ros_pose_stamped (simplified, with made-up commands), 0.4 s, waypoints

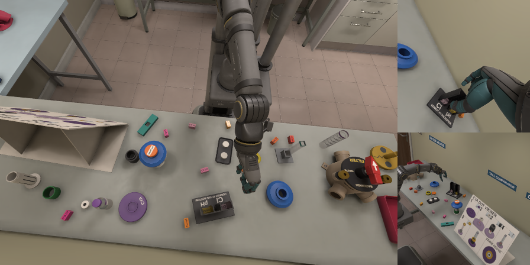R 563 4 169, 17 -11 -98, 95 30 13, 28, tips 13 12 104, 13 67 106, 5 37 62. Base. Camera 661 -125 680, -42 -1 -91, -9 100 3
pose: {position: {x: 0.5628, y: 0.0042, z: 0.1689}, orientation: {x: 0.593, y: 0.799, z: 0.005, w: 0.101}}
gripper: {position: 0.0278}
thumb: {thumb_x: 0.0126, thumb_y: 0.0116, thumb_z: 0.1044}
index: {index_x: 0.0131, index_y: 0.0674, index_z: 0.1056}
middle: {middle_x: 0.0051, middle_y: 0.0366, middle_z: 0.0621}
base: {forward: 0.0000, left: 0.0000, turn_left: 0.000}

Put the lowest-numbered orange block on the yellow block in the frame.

pose: {position: {x: 0.5622, y: 0.0054, z: 0.1692}, orientation: {x: 0.593, y: 0.798, z: 0.005, w: 0.101}}
gripper: {position: 0.0277}
thumb: {thumb_x: 0.0127, thumb_y: 0.0113, thumb_z: 0.1044}
index: {index_x: 0.0131, index_y: 0.0676, index_z: 0.1056}
middle: {middle_x: 0.0047, middle_y: 0.0369, middle_z: 0.0619}
base: {forward: -0.0346, left: 0.0940, turn_left: -0.002}
